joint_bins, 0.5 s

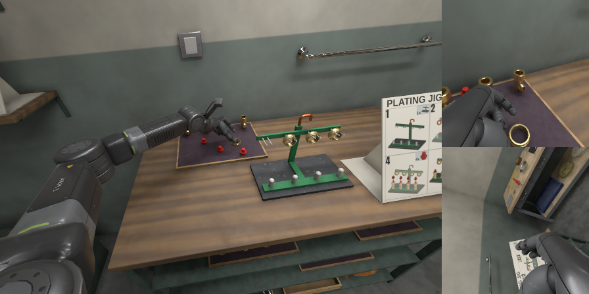R joints 29 134 26 131 -100 56 13, 409 -258 1339, 91 40 10, 40 -81 -43, 96, tips 15 -12 123, 21 106 124, 4 106 125, -13 107 122, -28 104 102. L joints 78 60 -74 78 73 -36 65, 671 368 885, 33 -55 -77, -86 -51 0, 38, tips 15 -10 124, 15 -82 125, 6 -44 74, -10 -40 66, -21 -39 59. Torso joints 218. Base. Head 33 32. Camera 125 49 1317, 64 46 -61, 54 -84 -6

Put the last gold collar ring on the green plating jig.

128 128 128 128 128 128 128 255 128 128 128 128 128 128 128 128 128 128 128 128 128 128 128 122 121 128 117 128 135 124 100 128 128 128 128 128 128 128 128 128 128 128 128 128 128 128 128 128 128 128 128 128
